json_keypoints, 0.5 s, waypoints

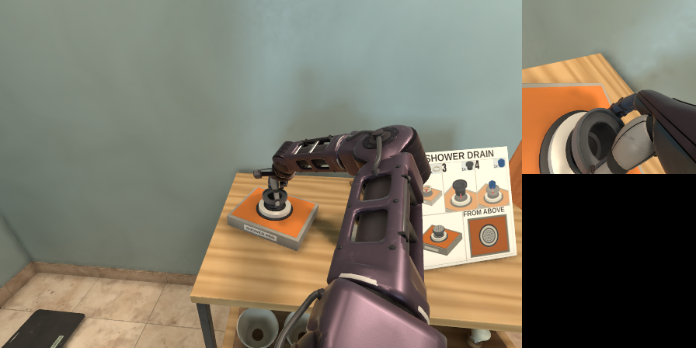R 348 -662 93, 0 1 -100, 57 -82 0, 81, tips 13 -10 103, 20 83 106, 5 85 106, -8 34 55, -18 32 50. Base. Head -62 29. Camera 92 -84 524, 41 -77 -49, -88 -47 0
{"arm": {"points": [348.4, -662.3, 213.1, 319.6, -620.5, 93.3, 377.2, -702.9, 92.9], "thumb": [12.7, -9.8, 103.5], "index": [20.2, 83.2, 105.8], "middle": [5.3, 84.7, 105.7], "ring": [-8.2, 34.3, 55.5], "little": [-17.8, 32.4, 50.2]}, "base": [0.0, 0.0, 0.000], "head": [-1.086, 0.509]}

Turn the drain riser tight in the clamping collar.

{"arm": {"points": [347.8, -662.6, 213.8, 325.3, -629.8, 94.0, 370.4, -694.2, 93.7], "thumb": [14.2, 34.5, 103.5], "index": [18.7, 64.7, 107.8], "middle": [5.3, 66.5, 104.8], "ring": [-8.2, 34.3, 53.5], "little": [-16.9, 32.4, 47.7]}, "base": [-0.1, 0.1, 0.000]}
